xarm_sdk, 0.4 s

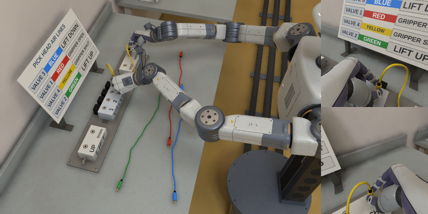R 771 -305 83, 55 39 -74, 60 -80 3, 1, tips 17 36 124, 16 58 126, 6 45 63, -10 43 56, -22 42 51. L 800 -104 81, 47 -52 -72, -80 -60 -9, 1, tips 16 -35 124, 16 -57 126, 7 -45 63, -10 -43 56, -22 -42 51. Base. Camera 480 794 1099, 8 -61 -79, -99 -13 -1
right.set_servo_cartesian([771.4, -304.6, 82.7, 178.0, -42.4, 38.1])
right.set_gripper_position(7)
right.move_thumb(17.0, 35.9, 124.3)
right.move_index(16.0, 58.4, 125.9)
right.move_middle(6.5, 44.9, 62.9)
right.move_ring(-10.0, 42.6, 56.1)
right.move_little(-22.0, 41.7, 51.4)
left.set_servo_cartesian([800.5, -104.3, 80.7, -173.2, -43.9, -57.7])
left.set_gripper_position(13)
left.move_thumb(16.4, -34.8, 124.0)
left.move_index(16.0, -57.2, 126.0)
left.move_middle(6.7, -45.2, 62.8)
left.move_ring(-10.1, -43.2, 56.1)
left.move_little(-22.0, -41.7, 51.3)
base.move(0.0, 0.0, 0.0)

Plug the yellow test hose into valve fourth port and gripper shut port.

right.set_servo_cartesian([772.2, -303.6, 69.8, 178.3, -42.1, 37.9])
right.set_gripper_position(0)
right.move_thumb(20.0, 69.9, 107.3)
right.move_index(22.7, 24.5, 106.8)
right.move_middle(6.5, 44.9, 62.8)
right.move_ring(-9.8, 42.9, 56.2)
right.move_little(-21.6, 41.7, 51.4)
left.set_servo_cartesian([801.6, -105.5, 68.1, -173.4, -43.5, -57.6])
left.set_gripper_position(3)
left.move_thumb(18.5, -67.6, 108.0)
left.move_index(22.5, -23.4, 107.1)
left.move_middle(6.6, -45.2, 62.7)
left.move_ring(-10.3, -43.5, 55.8)
left.move_little(-21.7, -41.7, 51.4)
base.move(0.0, -0.1, 0.0)
